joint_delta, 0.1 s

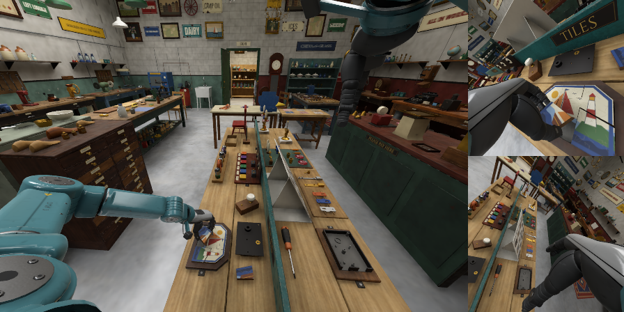R joints 118 -7 -60 59 62 -110 58, 484 46 589, 0 0 -100, 100 0 0, 96, tips 15 -12 123, 21 106 124, 4 106 125. L joints 53 76 -88 101 43 -25 42, 427 401 60, -1 0 -100, -98 18 1, 46, tips 15 -12 125, 21 -74 126, 4 -73 126. Torso joints 438. Base. Camera 108 50 663, 74 48 -47, 55 -84 0

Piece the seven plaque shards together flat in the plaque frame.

L452468572499369372742485t501486499i500509499m500506499 B500500500
